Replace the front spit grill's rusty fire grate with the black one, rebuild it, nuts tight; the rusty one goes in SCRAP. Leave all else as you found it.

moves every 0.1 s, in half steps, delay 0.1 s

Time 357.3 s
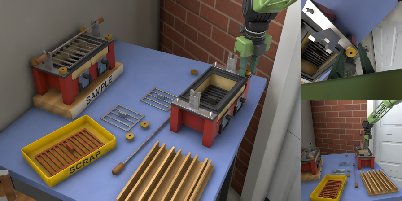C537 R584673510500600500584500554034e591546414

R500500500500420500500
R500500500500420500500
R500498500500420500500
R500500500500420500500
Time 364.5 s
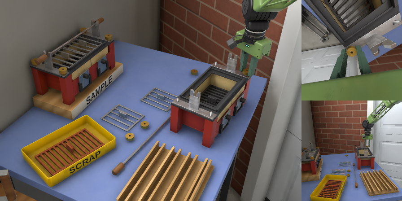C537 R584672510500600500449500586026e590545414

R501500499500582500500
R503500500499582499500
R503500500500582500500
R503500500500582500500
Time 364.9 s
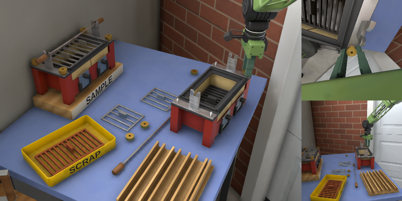C537 R584672510500600500508500600026e590546414

R501500499499582499500
R501500499499582499500
R503500500500582500500
R503500500500582500500
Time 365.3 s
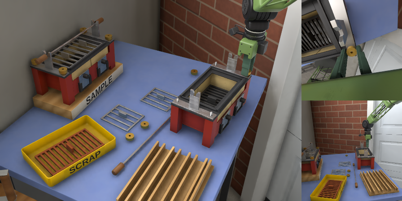C537 R584672510500600500564500577026e590546414

R503500500499582499500
R501500499499560499500
R501500499500528500500
hold
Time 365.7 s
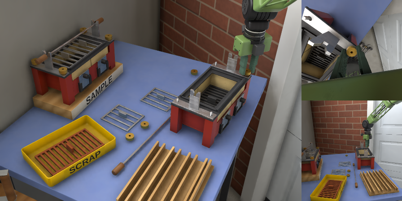C537 R584672510500600500595500531026e590546414

hold
R503500500500500500510
R503500500500500500507
hold
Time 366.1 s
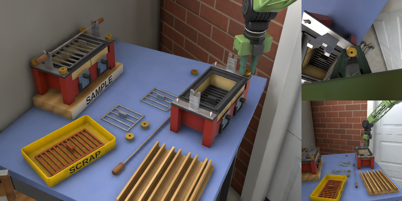C537 R584672510500600500596500528027e590546414

hold
R499500499500492500500
R499500499500462500500
R500500500500434500500
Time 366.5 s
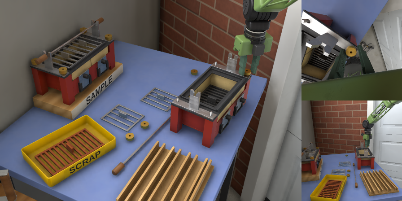C537 R584672510500600500595500531033e591545414

R500500500500422500500
R500500500500420500500
R500500500500418500500
R500500500500418500500
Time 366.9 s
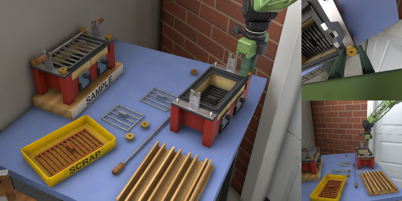C537 R584672510500600500565500576033e591545414

R500500500500420500500
R500500500500420500500
R500500500500420500500
R500500500500420500500
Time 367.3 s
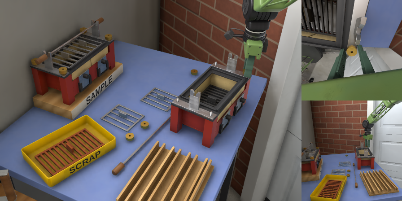C537 R584672510500600500516500599033e591545414

R500500500500420500500
R500500500500420500500
R500500500500420500500
R500500500500420500500
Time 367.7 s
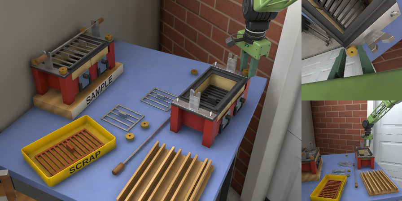C537 R584672510500600500456500590033e591545414

R500500500500418500500
R500500500500418500500
R500500500500420500500
R500500500500420500500
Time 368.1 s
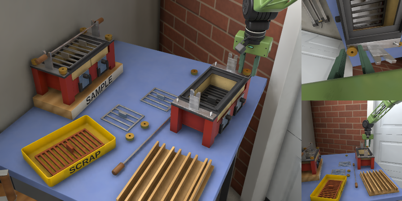C537 R584672510500600500412500547033e591545414

R500500500500420500500
R500500500500420500500
R500500500500420500500
R500500500499420499500
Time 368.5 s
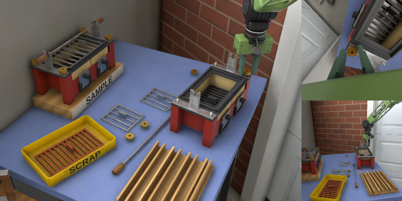C537 R584672510500600500402500480033e591545414

R500500500500420500500
R500500500500420500500
R500498500500420500500
R499500501500418500500
